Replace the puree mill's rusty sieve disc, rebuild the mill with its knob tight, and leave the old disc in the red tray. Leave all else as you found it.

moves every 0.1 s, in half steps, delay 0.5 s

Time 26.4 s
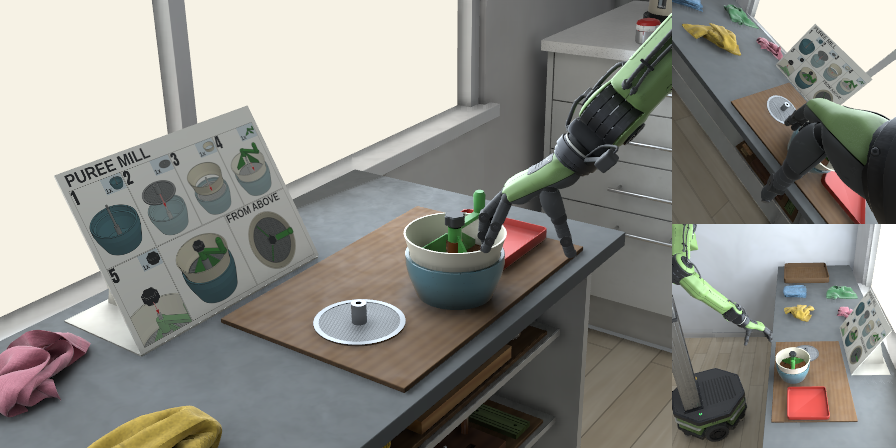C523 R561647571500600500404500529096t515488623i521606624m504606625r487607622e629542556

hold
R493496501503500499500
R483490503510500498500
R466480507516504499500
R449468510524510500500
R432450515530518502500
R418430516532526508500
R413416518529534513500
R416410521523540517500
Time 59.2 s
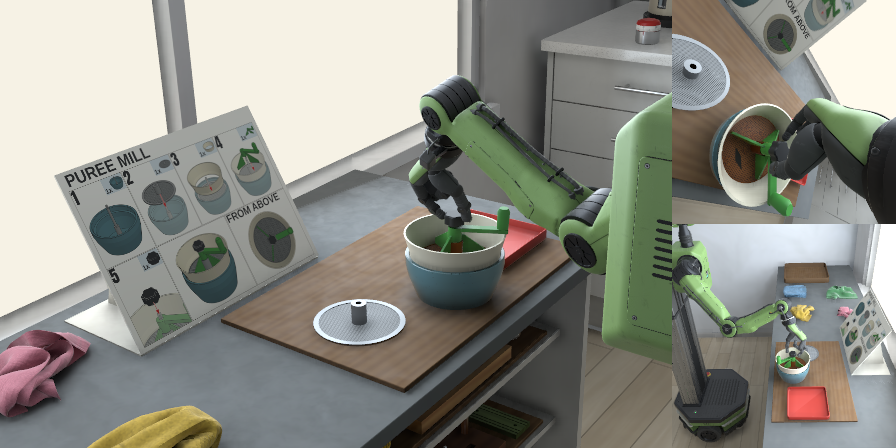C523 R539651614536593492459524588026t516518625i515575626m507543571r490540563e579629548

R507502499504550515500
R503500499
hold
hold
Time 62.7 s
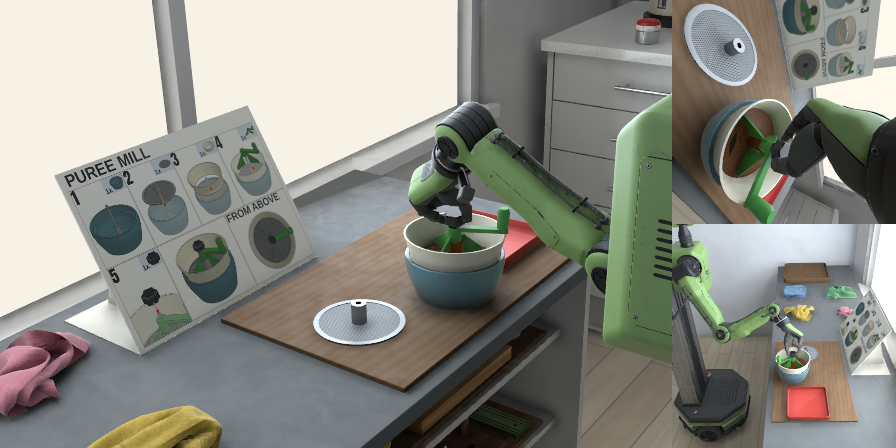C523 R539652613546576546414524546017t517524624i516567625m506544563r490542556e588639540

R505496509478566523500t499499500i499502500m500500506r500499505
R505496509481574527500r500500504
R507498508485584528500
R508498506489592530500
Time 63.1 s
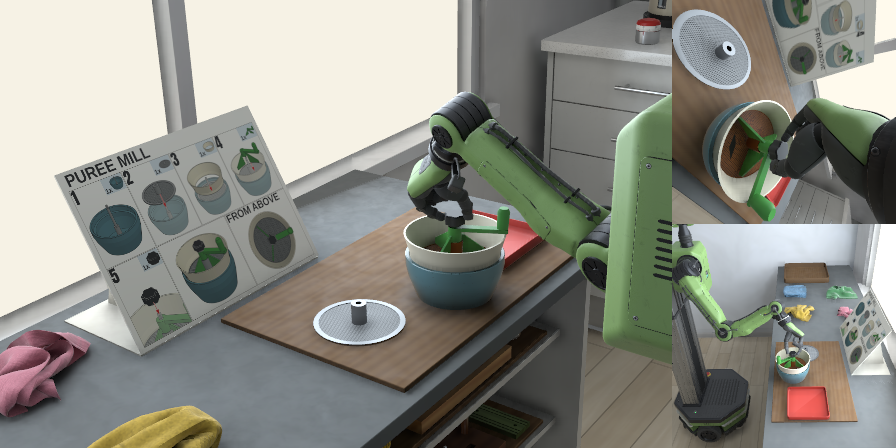C523 R539651613548584525425524562024t516519624i516573626m506543568r490541560e583634544

R508498506495596531500r500500501
R510498502501598531500m500500501
R509498500506596529500
R510500498509592528500
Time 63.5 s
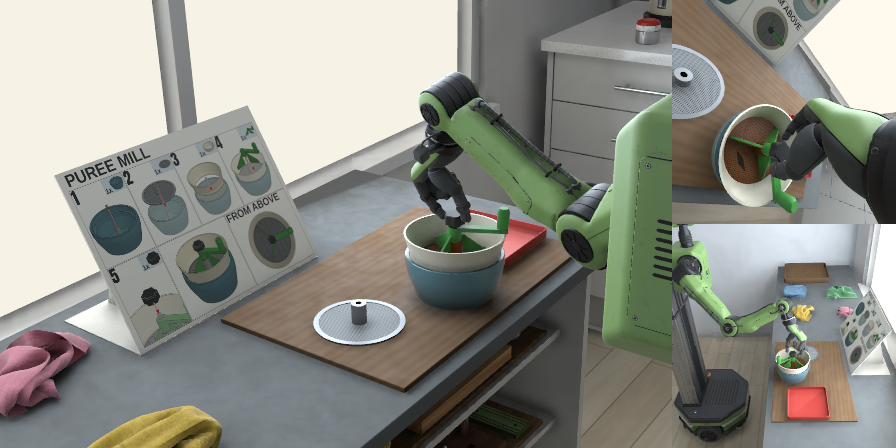C523 R539651614533594488464524590027t515518624i515576626m506543573r490540565e579627549

R509502495514580528500
R508502493519568526500
R505502494518550524500
R504502495518534519500
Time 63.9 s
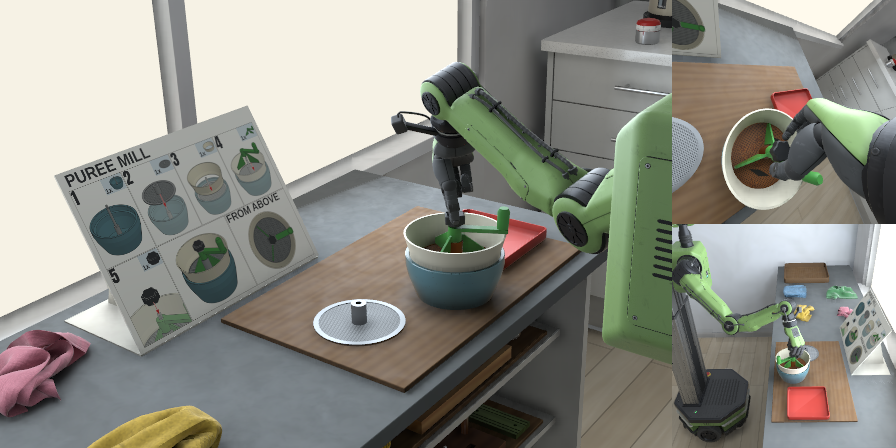C523 R539650614495597476529524593027t515518624i515576626m506543574r490540566e580626551

R502502495521526521500
R503504493524522524500
R502502495517514516500
hold
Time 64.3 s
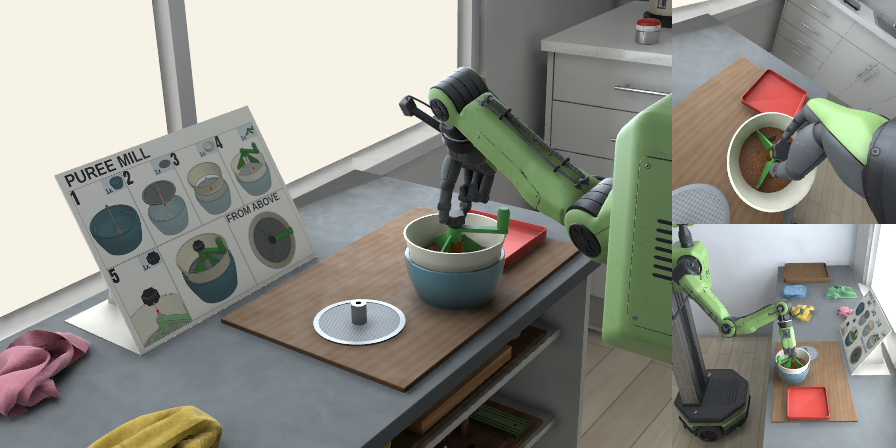C523 R540651614469595498567524570027t515518624i515576626m506543574r490540566e585631548

R498500499502500501500
hold
R500500500
Rt500504500i500495500
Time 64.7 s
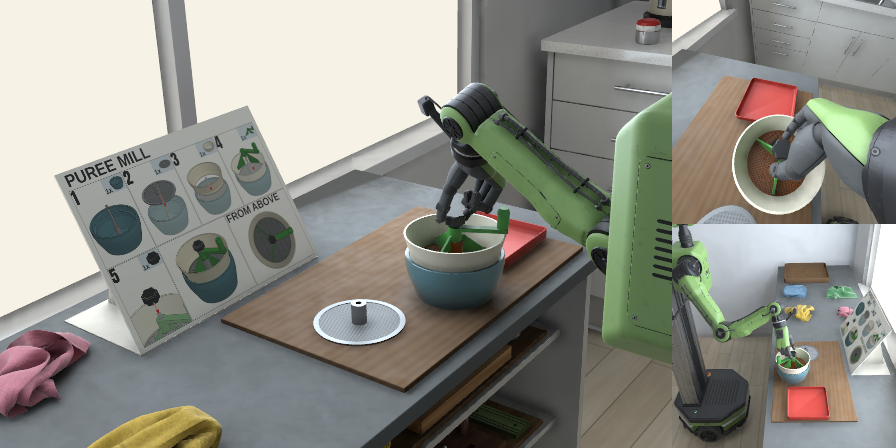C523 R540651613457589517574524563027t515518624i515576626m506543574r490540566e592636544

R500500500t500505500i500494500
R502502501504502502500t500505500i500494500
R502504501505502504500t500504500i500494500
R501502498505502504500t500504500i500494500
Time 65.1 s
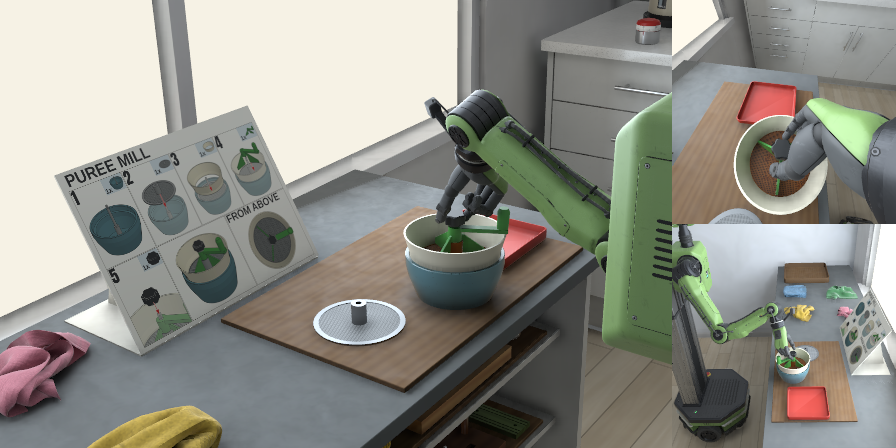C523 R540651613456588518574524562027t515518624i515576626m506543574r490540566e592637544

R499502497t500504500i500499500
R498502499497498497500t499502500
R497502503483490484500t500507498i501489497m500500499r500500499
R495500506472480474500t500514496i502481495m500500497r500500497
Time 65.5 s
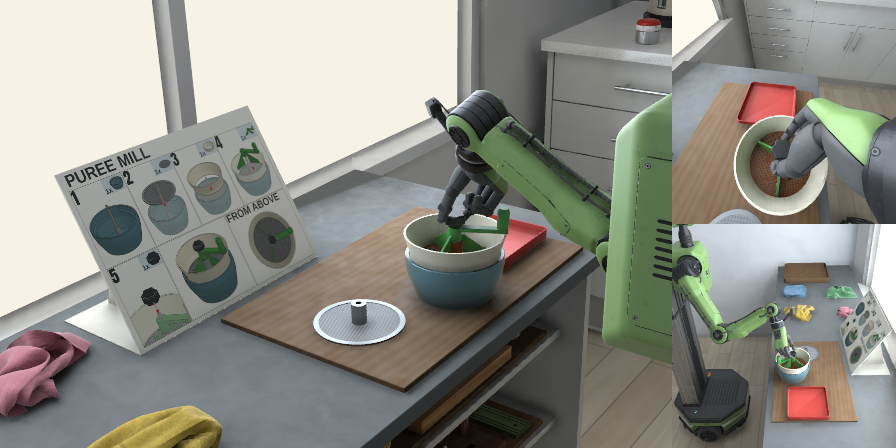C523 R541651614454587521574524562018t515523624i515570626m506543574r490540566e593637544

R495498506473476477500t501520494i503477493
R494498504480474480500m500500497r500500497
R494498504481460478500m500500497r500500497
R494498504480444476500m500500497
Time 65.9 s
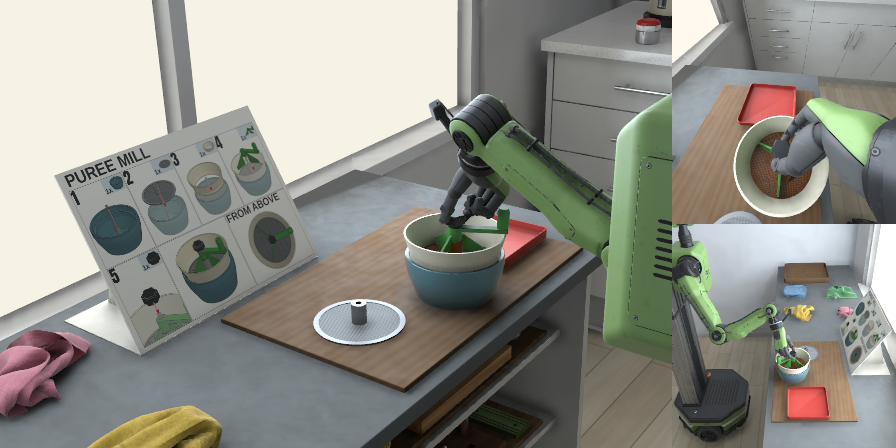C523 R541652613456588519574524563016t515525625i515569626m506543574r490540566e591636544

R489498504484426473500m500500497r500500497
R488498501487410470500
R489498499493398468500m500500497r500501497
R488500497498392466500
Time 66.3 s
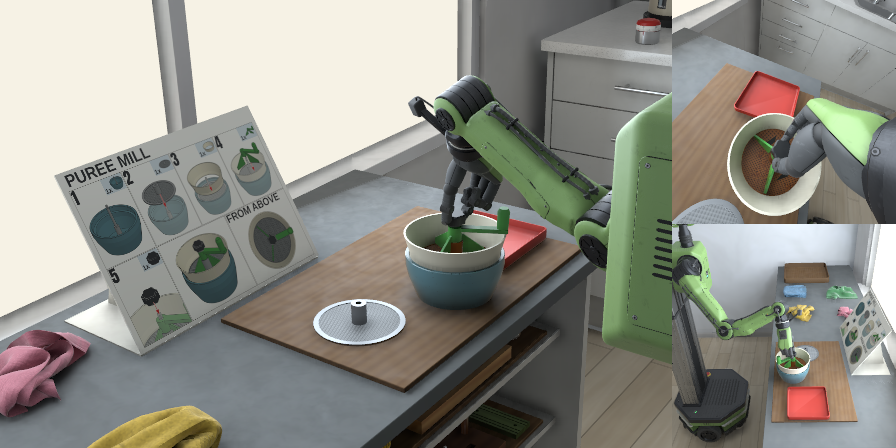C523 R540652614474596491562524575014t515526624i515566625m506543570r490540562e584630549

R488500492504392467500m500500497r500501498
R489500491510398467500
R492500490516408470500m500501498r500501498
R494502489520418472500
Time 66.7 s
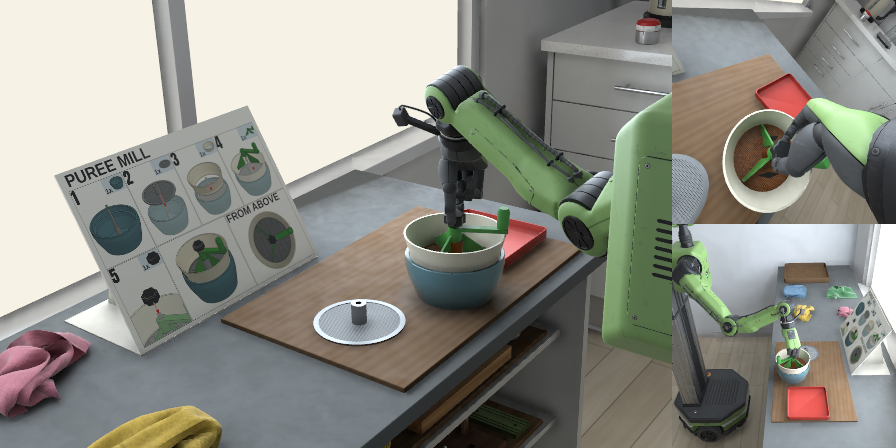C523 R540652614503597475519524595014t516526624i515567625m506543567r490541559e580626550

R498502490522430475500
R500502491523442478500
R500502491521454483500
R501502494517464486500
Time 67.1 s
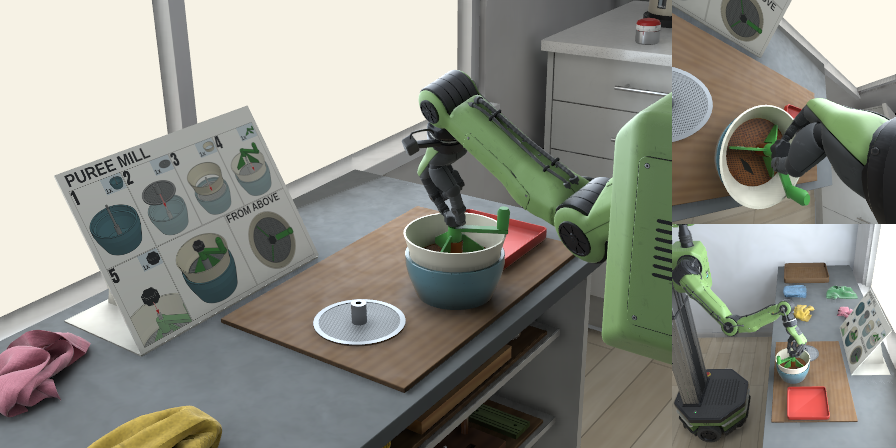C523 R539652614542591503445523580014t516526624i515566625m506544564r490542557e580631547

R502500496510480492500
hold
hold
Rt499515496i502485496r500501500
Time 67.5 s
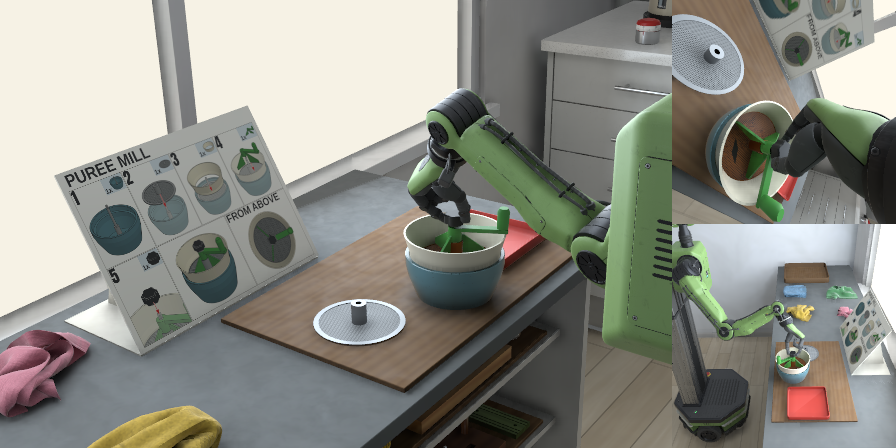C523 R539652613547579539418523552014t516526624i515566625m506544563r490542556e586638542

R500498500t500505499i501495499r500501500
R500496500t500499500i500501500r500499500
R500494500499502502500t500498500i500502500r500499500
R501492503490518507500t500497500i500503500
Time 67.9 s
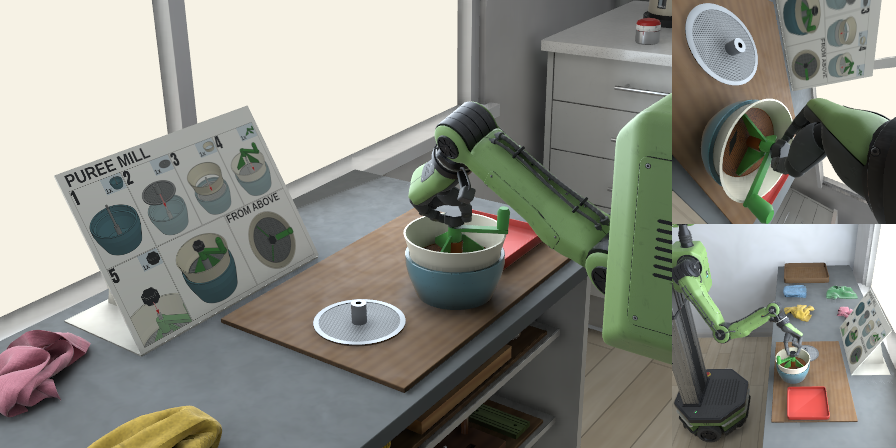C523 R539652613546576546414524546015t517526624i515566625m506544563r490543555e588639540

R500492504482536511500t500496500i500504500
R499494506476548518500t499495500i500507500m500499505r500499505
R500496509476558520500m500499507r500498507
R504498511477566522500t498498500m500499507r500499508
R505498509481576527500m500500506r500499505
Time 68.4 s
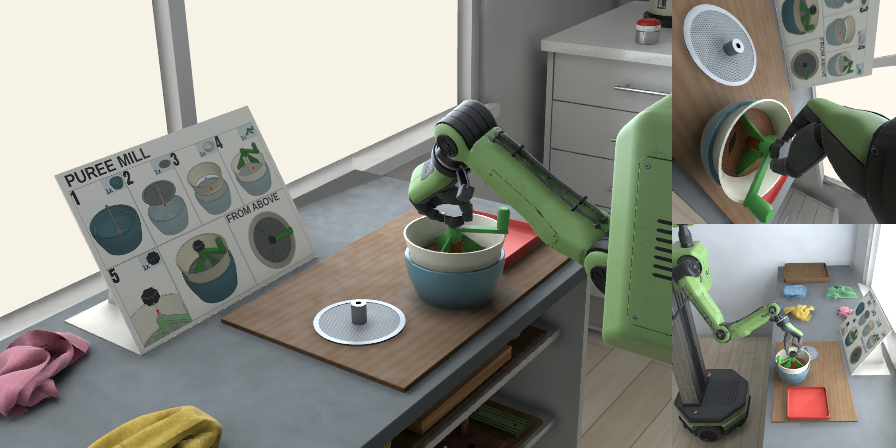C523 R539651613547578541417524550018t517523624i515569626m506544563r490542556e587638542

R506496507486586531500r500500503
R508496506490594531500r500500502
R509498504495598531500m500500501
R510500502501602531500
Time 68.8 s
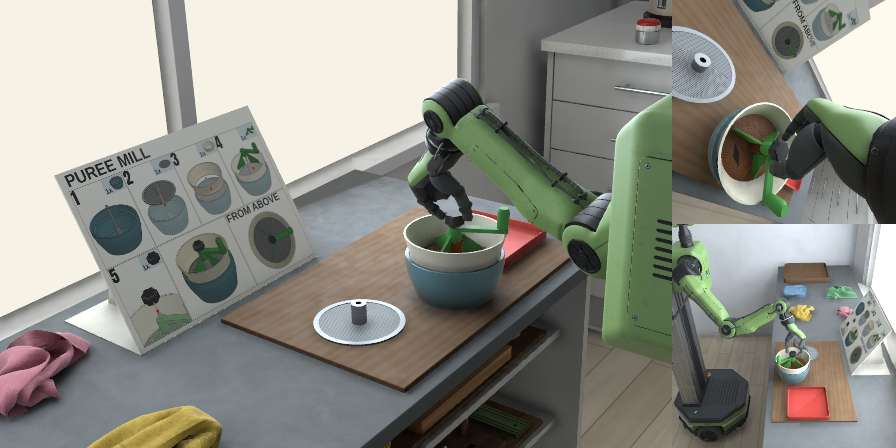C523 R539650614544589506441524577026t516519624i515576626m506543570r490540562e580630547

R511500501506598531500
R510500498511592529500
R509500495515580529500
R508500493519566526500
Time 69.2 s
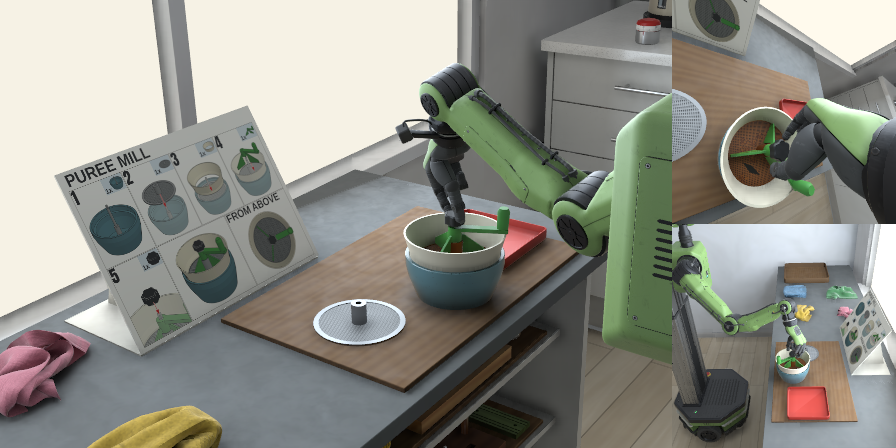C523 R540650614515596476498524597026t515518624i515576626m506543573r490540566e579626551

R505502494519546522500
R502502495516530518500
R502504495521524521500
R503504493526522525500
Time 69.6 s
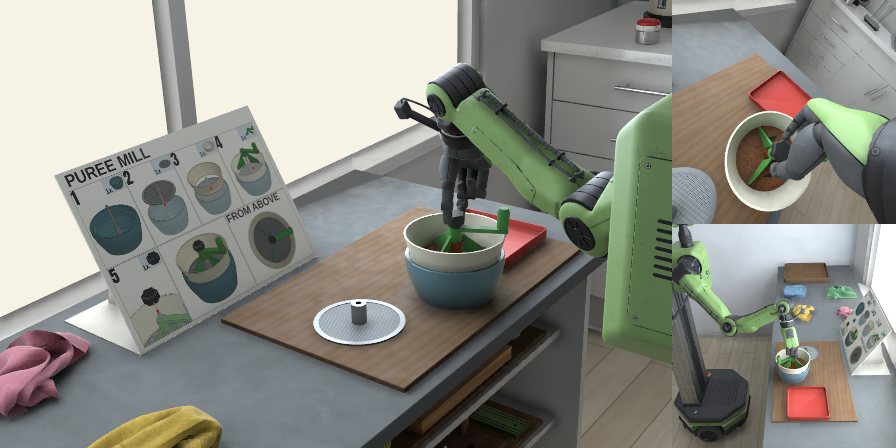C523 R540650614475596490560524576026t515518624i515576626m506543574r490540566e583628550

R502502495519514517500
hold
hold
hold
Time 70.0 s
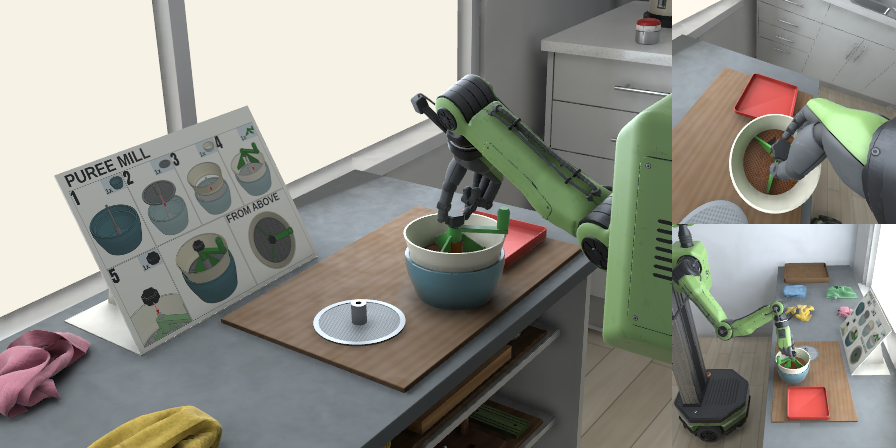C523 R540651613459590513573524564026t515518624i515576626m506543574r490540566e589634546

hold
hold
R500502500t500505500i500494500
R499504502502500501500
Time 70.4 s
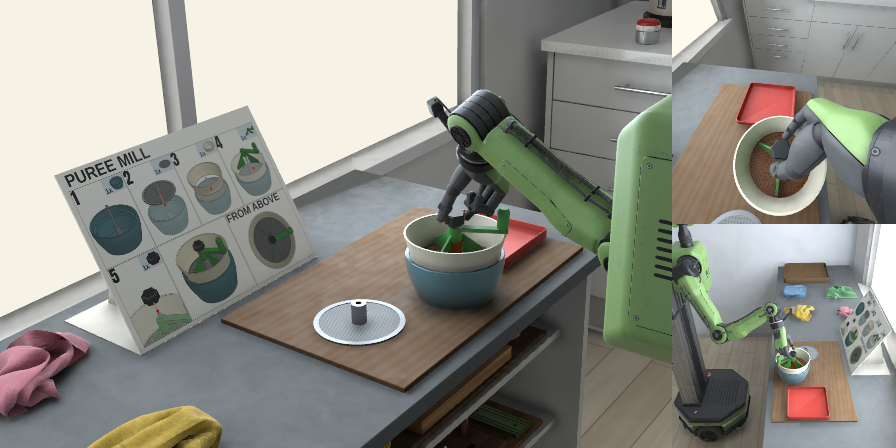C523 R540651613455587519575525562026t515518624i515576626m506543574r490540566e593637544

R500502500500500500500t500505500i500494500
R500500500t500504500i500499500
R500502500502500501500t500504500
R499504497t500501500
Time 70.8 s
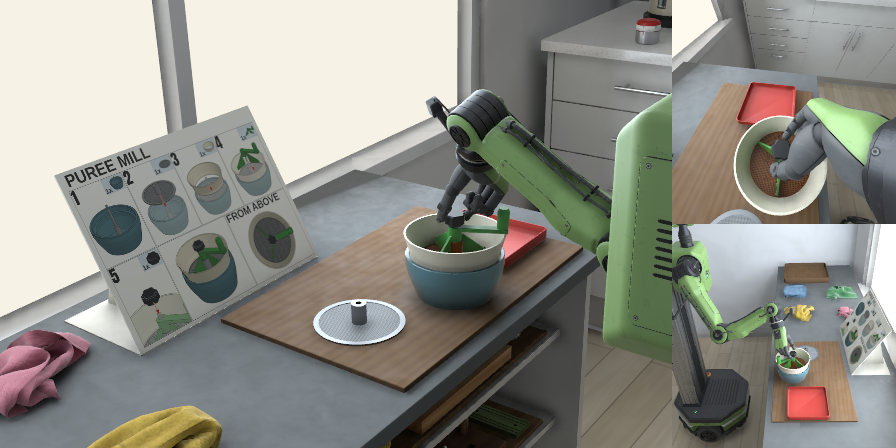C523 R540651613455587519574525562023t515520624i515573626m507543574r490540566e592637544

R497502501491494491500t500506499i501490498r500500499
R498500505477484478500t501513497i502482496m500500497r500500497
R495498506475480478500t501519494i503478493
R496498505481480483500i503480494m500500497r500500497
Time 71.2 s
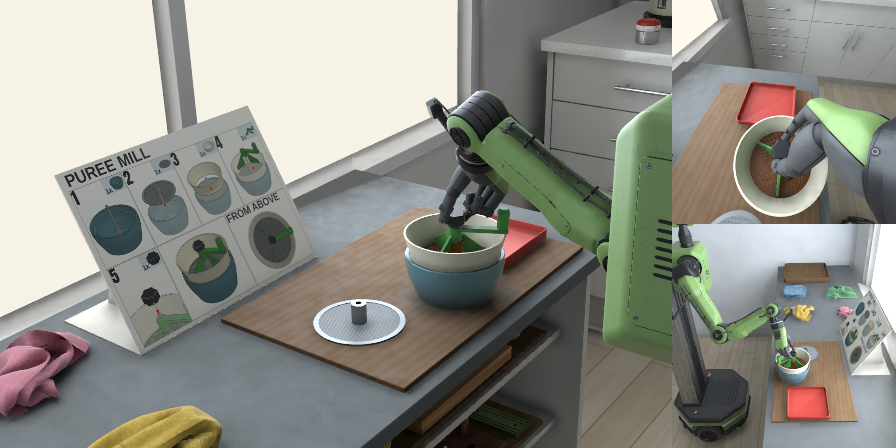C523 R540651613455587520574524562018t515524625i515572626m507543574r490540566e593637544

R497496503485474484500t502520494i503480494m500500497r500500497
R496496505484466482500m500500497
R493498506484448477500m500500497r500500497
R491498505485430475500m500500497
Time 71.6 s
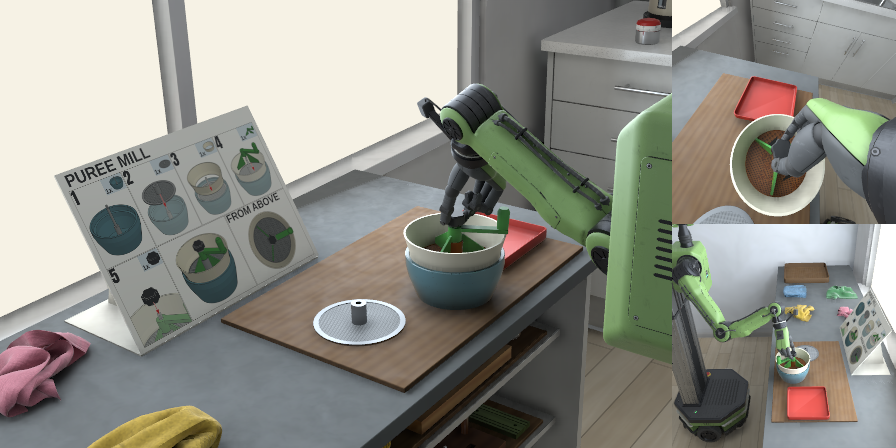C523 R540652614465594502570524567014t514526624i515568625m507543571r490540563e587633547

R490496502488416473500t503520494m500500497r500501497
R489498499491408472500
R490498498496402470500m500501498r500501498
R489498495503400469500
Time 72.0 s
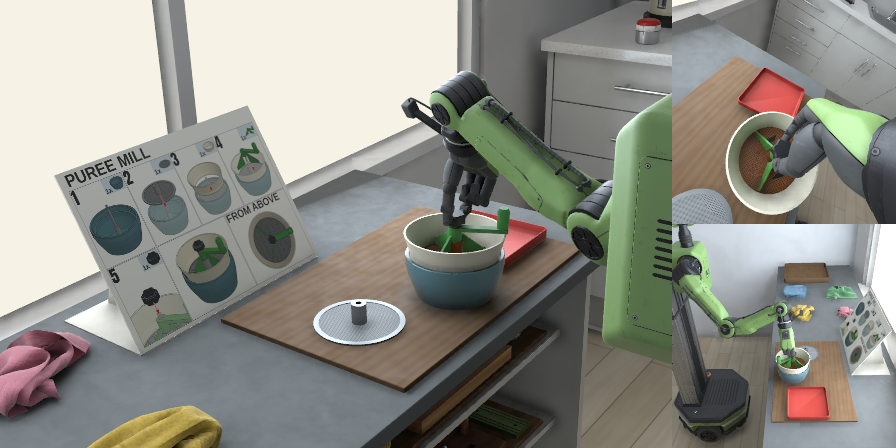C523 R540652614483597482549524584015t514526624i515567625m507543567r490540560e582628550

R490498493508402468500
R491500491511410470500m500501498r500501499
R493500490517420473500
R495500491518430475500
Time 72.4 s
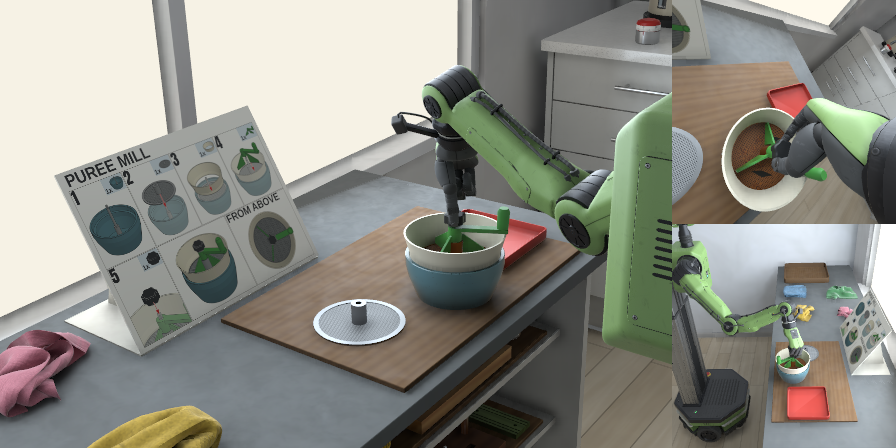C523 R540652614516596477496524597015t516526624i515567625m507543565r490541557e579626550

R497500492519440478500
R499500493522450481500t499520494r500501500
R499502493520458485500
R501500494517468488500
